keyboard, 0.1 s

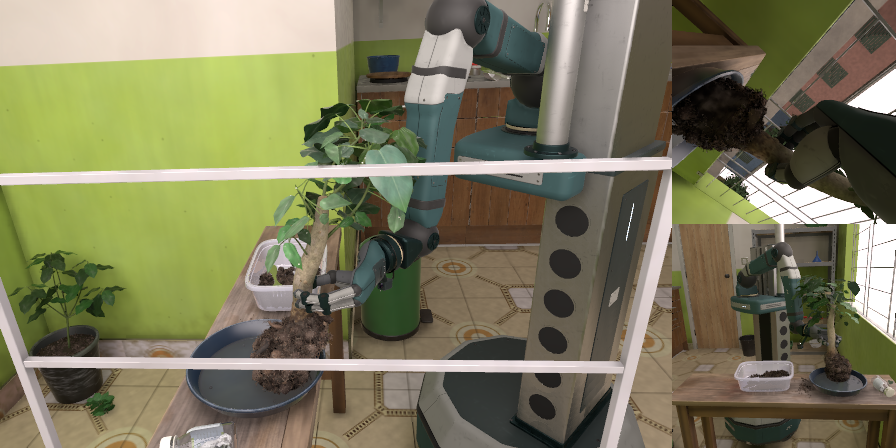R -66 361 615, -99 5 -10, 10 1 -99, 21, tips 15 28 124, 24 65 125, 7 64 125. Camera 509, -2 38 93, 100 4 0

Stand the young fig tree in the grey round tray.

> f1 x15
